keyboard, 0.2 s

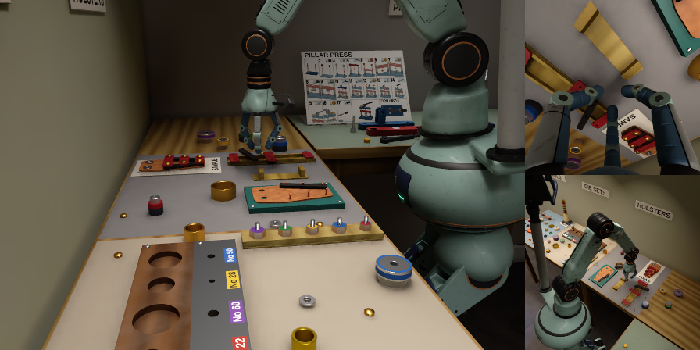R -8 305 1087, 1 100 0, -91 1 -41, 31, tips 0 -23 146, 20 12 147, -21 12 147. Base. Camera 379, 0 33 94, 100 0 0

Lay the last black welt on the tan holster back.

> a13 w38 e8 x1
